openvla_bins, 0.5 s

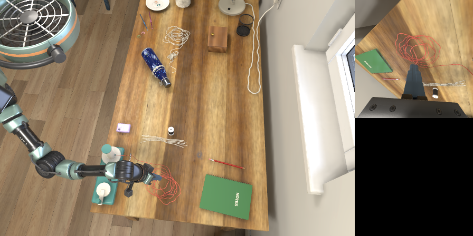R -80 251 1120, 42 29 86, -73 -45 51, 0. Camera 1954, -1 -44 -90

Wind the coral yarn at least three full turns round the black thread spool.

129 108 84 91 147 76 0
